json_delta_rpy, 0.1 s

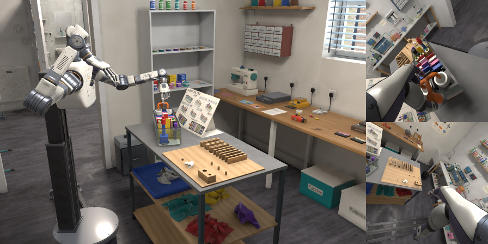R 318 -422 526, 0 0 -100, 100 0 0, 96, tips 15 -12 123, 21 106 124, 4 106 125, -13 107 122, -28 104 102. L 537 433 197, 0 0 -100, -17 99 0, 48, tips 15 -3 125, 15 -87 125, 7 -45 63, -10 -43 56, -22 -42 50. Base. Camera 720 -1989 869, -1 95 -33, 100 1 -1

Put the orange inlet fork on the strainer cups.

{"left": {"position": {"x": -0.4, "y": 0.1, "z": -0.8}, "grip": 0.34}}
